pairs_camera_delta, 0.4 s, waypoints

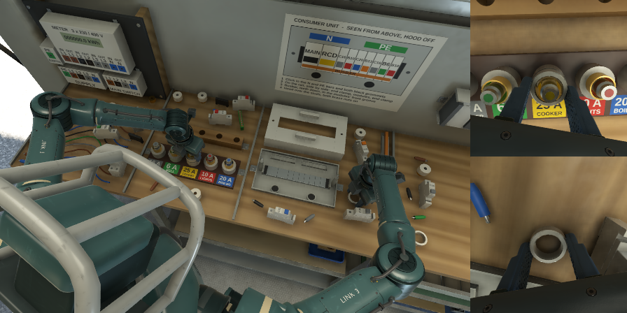R 386 130 994, 1 50 86, 27 83 -49, 44. L -146 -7 1039, 7 41 91, 87 42 -26, 44. Base. Camera 943, -1 -51 -86

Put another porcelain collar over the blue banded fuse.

R: position x=+0 y=-8 z=-14 rotation rx=+0.1 ry=+0.0 rz=-0.1 grip=-11 | L: position x=+0 y=+0 z=+0 rotation rx=+0.1 ry=+0.0 rz=+0.0 grip=+15 | base forward=+0 left=+0 turn_left=+0.0
